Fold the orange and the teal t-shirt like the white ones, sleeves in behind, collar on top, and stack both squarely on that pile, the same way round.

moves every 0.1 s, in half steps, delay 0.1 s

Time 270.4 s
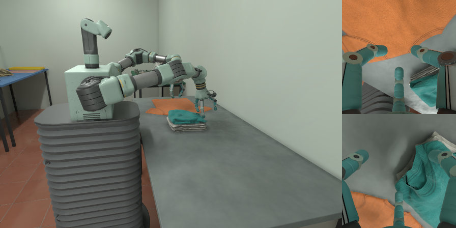C519 R554598546525597505405525484109t500437646i554531647m446531647e502531483 L509588604500600500600500503047t500531646i527484646m473485646e440523621

R496516495t500501500
R496514495
R496512495i500499500m501500500
R497510497
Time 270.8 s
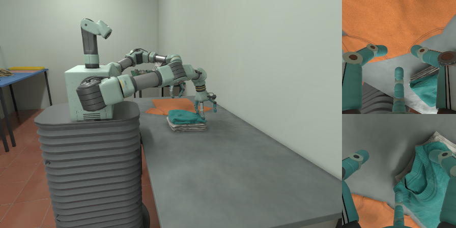C519 R554602546525597505405525483109t500438646i554531647m446531647e502533483 L509588604500600500600500503047t500531646i527484646m473485646e440523621

R497508497
R497506497
hold
Ri499500500
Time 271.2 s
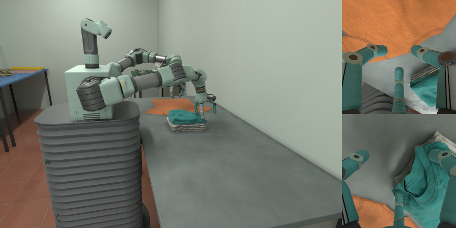C519 R554603546525597505405525483108t500438646i554531647m446531647e503534483 L509588604500600500600500503047t500531646i527484646m473485646e440523621

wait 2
R497498499t500498500i501502500m498501500
R498498501t500496500i504503500m496502500
R499496503499498498500
R499496503i504503500m496503500
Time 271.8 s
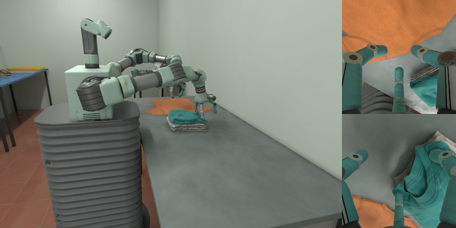C519 R554603546525597505405525483113t500435646i555532647m444532647e502534483 L509588604500600500600500503047t500531646i527484646m473485646e440523621

R497496503t500497500i505503500m495503500
R497498503500498500500i505503500m495503500
R497498503t500496500i506504499m494503499
R497498503500498500500i505503499m495503499
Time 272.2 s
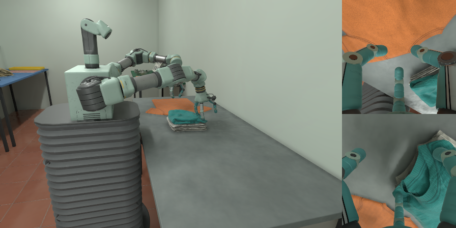C519 R554603547525597505405526482122t500432646i560535647m440535647e502535485 L509588604500600500600500503047t500531646i527484646m473485646e440523621

R497498503500498500500t500496500i506503499m494503499
Rt500497500i505503499
R496498501500498500500t500496501i505503500m495503500
R496498501t500496501i504503500m496503500
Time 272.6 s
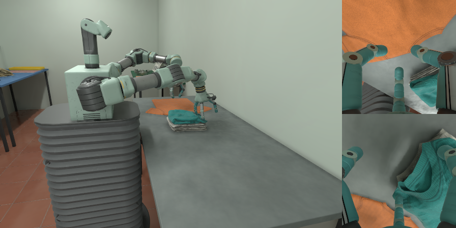C519 R554603548525597505405525481134t500427646i566538646m434538646e501536486 L509588604500600500600500503047t500531646i527484646m473485646e440523621

R497496503499496498500t500497500i503502500m496502500
R497496503t500496500i503502500m496502500
R497496503
R496498501500498500500t500498500i499500501
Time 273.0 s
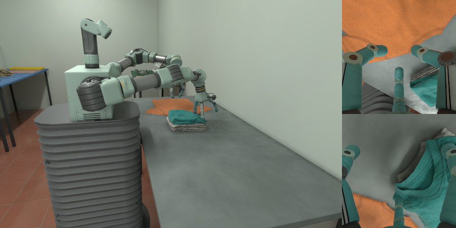C519 R555603549525597505406526479142t500422647i571541646m429541646e500537488 L509588604500600500600500503047t500531646i527484646m473485646e440523621

R497498499i497498501m501500500
hold
Rm502499500
Ri499499500m502499500
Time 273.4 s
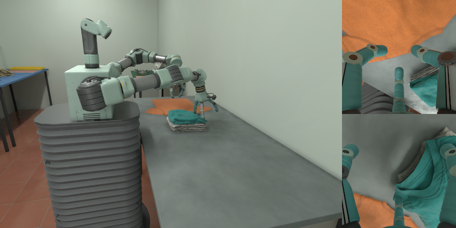C519 R555603550525597505406525478142t500421647i569540647m429541646e499537489 L509588604500600500600500503047t500531646i527484646m473485646e440523621

Rm502499500
Rm502499501
Rm502499501
hold
Rm502499501
R496496493m502499500
Rm502499500
Rm502499500
hold
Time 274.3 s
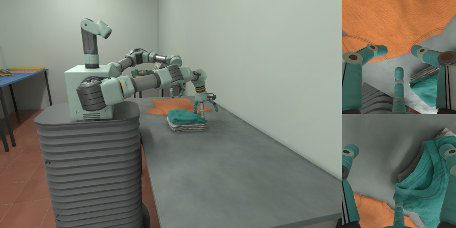C519 R555603550525597505406526479140t500421647i568539647m433539647e500537488 L509588604500600500600500503047t500531646i527484646m473485646e440523621

Rm499500500
hold
R497496497
R497490497
R495484497
R494480496
R494478496
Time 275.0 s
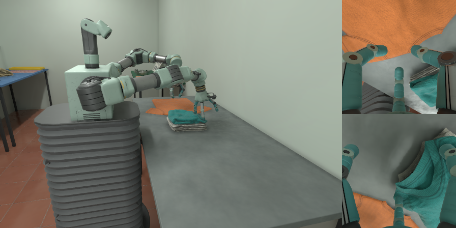C519 R555602550525597505406526478141t500421647i568539647m432539646e499537489 L509588604500600500600500503047t500531646i527484646m473485646e440523621

R496478493
R496476495
R496474495
R496474495t500502500i497498501m503498501
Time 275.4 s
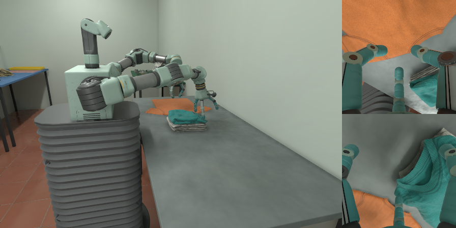C519 R554599550525597505406526478141t500421647i568539647m432539646e499535488 L509588604500600500600500503047t500531646i527484646m473485646e440523621

R496472495499500503500t500511503i486492504m514492504
R496472493498502507500t500505500i496498500m505498500
R495472491499502509500i498499499m502499499 L499496496500498500500
R491472480499502509500t500501498i502501498m499501498
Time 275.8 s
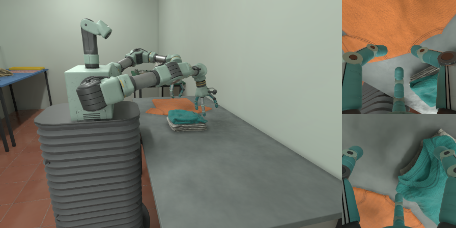C519 R555595550524597505405524479123t500429649i560534649m440534649e498534490 L509588604500600500600500503047t500531646i527484646m473485646e440523621

R486470464499500509500t500501499i499500499m501499499 L499498496500496500500
R480468443499500509500t500508499i497499499m503498499 L501498491500496500500
R474468424t500504500i497498500m503498500 L503496484500494500500
R469472409501502508500t500509500i492495500m504498500 L509496476
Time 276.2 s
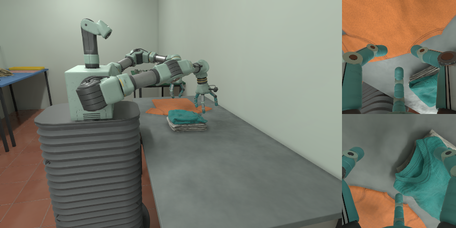C519 R553590546519598503404519479123t500430647i560535647m440534647e499530487 L509588604500600500600500505047t500531646i527484646m473485646e440523621

R467478403499502509500t500501500i496498500m504498500e530440392 L511494469500494500500
R467486403499502509500t500508500i492495500m508495500 L515496462
R468492407498500507500t500506500i496498500m504498500 L519496456502496499500
R468496407498500507500t500508500i496498500m504498500 L521496449500496500500
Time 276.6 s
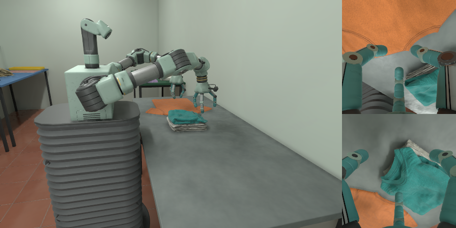C519 R549587531515599503403515480110t500437647i554531647m445531647e505518468 L511588600500600500600500508047t500531646i527484646m473485646e443522619

R471496409498500507500t500506500i496498500m504498500 L525496441500496500500
R472498406498500507500t500506500i496498500 L528496436500494500500
R473496408500500506500t500505500i496498500m504498500 L529496434
R473498410500500506500t500506500i496498500m504498500 L531494433500494500500
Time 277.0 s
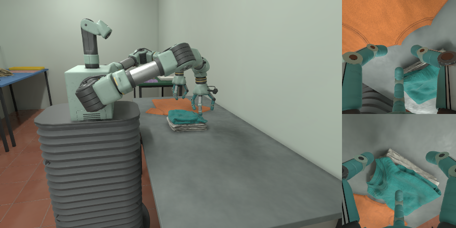C519 R544586516511599502403511480096t500446647i549529647m450529647e508513452 L515588591500600500599500510047t500531646i527484646m473485646e449522615

R474498414500500506500t500505500i496498500m504497500 L531494431
R476498417497500505500t500506500i491495500m510494500 L531494433500494500500
R477498421497500505500i496497500m504497500 L529496434
R478496425497500505500t500504500i491495500m509495500 L528496436500496500500
